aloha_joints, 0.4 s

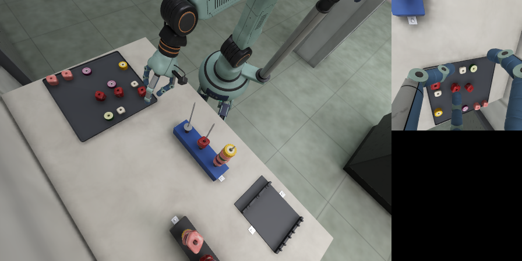R joints 34 -8 101 15 55 23, 428 -222 211, 36 -13 -93, 42 -86 28, 67, tips 0 -12 146, 50 29 147, -47 27 147. Torso joints 63. Base. Camera 773 -45 743, -44 0 -90, -32 93 16
[0.600, -0.133, 1.757, 0.263, 0.951, 0.407, 0.47, 0.000, -0.012, 0.146, 0.050, 0.029, 0.147, -0.047, 0.027, 0.147, 0.063, 0.000, 0.000, 0.000]

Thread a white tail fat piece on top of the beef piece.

[0.748, -0.010, 1.967, 0.596, 0.560, -0.030, 0.47, 0.000, -0.012, 0.146, 0.050, 0.029, 0.147, -0.047, 0.028, 0.146, 0.063, 0.000, 0.000, 0.000]
